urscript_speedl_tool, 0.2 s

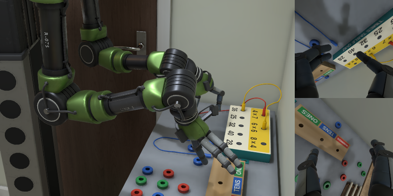R 178 572 792, 58 79 -21, 34 -47 -81, 126, tips 0 -75 146, 12 74 147, -12 74 147. L 211 616 1129, 31 95 -5, 84 -25 49, 58, tips 0 39 136, 12 -37 137, -12 -37 137. Base. Camera 713, 0 44 90, 100 0 0

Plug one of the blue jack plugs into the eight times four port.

speedl(in_tool([0.000, 0.000, 0.000, 0.00, 0.00, 0.00]), a=5) # right
rq_move(0) # right
set_thumb([0.000, 0.000, 0.000]) # right
set_index([0.000, 0.000, 0.000]) # right
set_middle([0.000, 0.000, 0.000]) # right
speedl(in_tool([-0.025, -0.030, 0.020, 0.23, 0.05, -0.71]), a=5) # left
rq_move(136) # left
set_thumb([0.000, 0.000, 0.000]) # left
set_index([0.000, 0.000, 0.000]) # left
set_middle([0.000, 0.000, 0.000]) # left
set_base([0.000, 0.000, 0.00])
